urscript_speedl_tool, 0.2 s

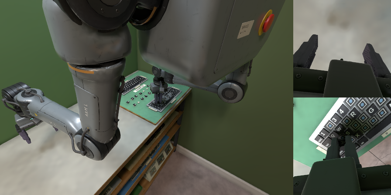R 73 555 742, 0 100 -1, 96 0 27, 15. L -452 502 429, 0 100 0, 76 0 65, 94. Base. Camera 606, 0 58 81, 100 0 0

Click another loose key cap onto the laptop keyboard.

speedl(in_tool([-0.006, 0.004, 0.001, -0.03, 0.03, -1.76]), a=5) # right
rq_move(234) # right
speedl(in_tool([0.000, 0.000, 0.000, 0.00, 0.00, 0.00]), a=5) # left
rq_move(0) # left
set_base([0.000, 0.000, 0.00])
